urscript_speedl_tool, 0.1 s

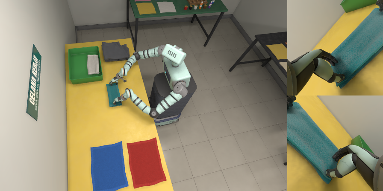R -173 1506 976, -5 100 -1, -96 -5 -26, 37, tips 13 15 105, 18 64 105, 3 64 105. L -120 1506 764, -5 100 -1, 97 5 25, 38, tips 13 -14 105, 18 -64 105, 3 -65 105. Base. Camera 1532, 8 87 49, 100 -9 0

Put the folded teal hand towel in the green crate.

speedl(in_tool([-0.002, -0.001, 0.009, 0.00, 0.00, 0.00]), a=5) # right
rq_move(132) # right
set_thumb([0.000, 0.000, 0.000]) # right
set_index([0.000, 0.000, 0.000]) # right
set_middle([0.000, 0.000, 0.000]) # right
speedl(in_tool([-0.002, -0.001, 0.009, 0.00, 0.00, 0.00]), a=5) # left
rq_move(133) # left
set_thumb([0.000, 0.000, 0.000]) # left
set_index([0.000, 0.000, 0.000]) # left
set_middle([0.000, 0.000, 0.000]) # left
set_base([0.000, 0.000, 0.00])
